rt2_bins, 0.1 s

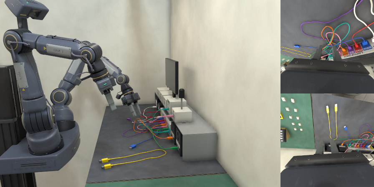R 397 -308 274, 30 6 -95, -21 98 0, 20. L 515 115 104, 33 -33 -88, 70 71 0, 33. Base. Camera 448 -1214 521, 7 97 -22, 100 -8 -4

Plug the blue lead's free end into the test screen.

0 128 128 128 128 128 128 209 124 116 128 127 126 107 179 128 128 128
